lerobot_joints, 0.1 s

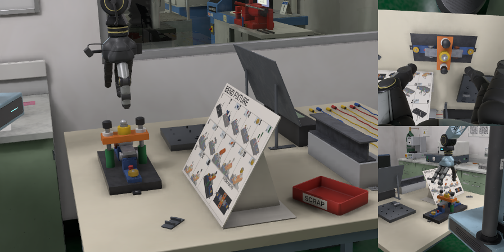R joints 23 14 25 118 -7 50 -104, 585 -5 247, 0 0 -100, -35 94 0, 118, tips 0 -71 176, 30 125 156, 0 70 178, -30 125 157. Torso joints 474. Base. Camera 1009 -1709 642, -13 95 -27, 99 12 -4
{"j1.pos": 22.9, "j2.pos": 13.5, "j3.pos": 25.1, "j4.pos": 118.4, "j5.pos": -7.2, "j6.pos": 49.7, "j7.pos": -103.9, "grip.pos": 77, "thumb_x.pos": 0.0, "thumb_y.pos": -71.5, "thumb_z.pos": 176.0, "index_x.pos": 30.3, "index_y.pos": 125.2, "index_z.pos": 156.4, "middle_x.pos": 0.0, "middle_y.pos": 69.6, "middle_z.pos": 178.3, "ring_x.pos": -30.3, "ring_y.pos": 124.6, "ring_z.pos": 156.7, "t1.pos": 474.1, "forward.pos": 0.0, "left.pos": 0.0, "turn_left.pos": 0.0}

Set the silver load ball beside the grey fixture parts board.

{"j1.pos": 22.4, "j2.pos": 14.0, "j3.pos": 25.0, "j4.pos": 118.7, "j5.pos": -7.9, "j6.pos": 49.2, "j7.pos": -103.1, "grip.pos": 67, "thumb_x.pos": 0.0, "thumb_y.pos": -61.8, "thumb_z.pos": 176.0, "index_x.pos": 30.3, "index_y.pos": 125.4, "index_z.pos": 156.8, "middle_x.pos": 0.0, "middle_y.pos": 60.4, "middle_z.pos": 178.3, "ring_x.pos": -30.3, "ring_y.pos": 125.1, "ring_z.pos": 156.7, "t1.pos": 474.1, "forward.pos": 0.3, "left.pos": 0.0, "turn_left.pos": 0.0}
